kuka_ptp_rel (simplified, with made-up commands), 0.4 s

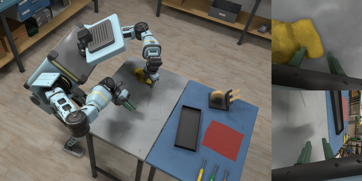R joints 147 41 -100 137 -127 88 9, 517 -141 898, 77 0 -64, 64 0 77, 30. L joints 139 30 -96 94 -77 94 -63, 536 144 837, -8 6 -100, 80 -59 -10, 59. Torso joints 244. Base. Camera 757 -1000 2061, -17 64 -75, 94 32 6

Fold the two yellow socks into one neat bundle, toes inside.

R: PTP_REL {A1 -0.01, A2 -0.03, A3 0.00, A4 -0.05, A5 0.01, A6 -0.01, A7 -0.02}
L: PTP_REL {A1 0.13, A2 1.34, A3 0.12, A4 1.91, A5 0.01, A6 0.00, A7 0.58}
L: GRIP(27.7)
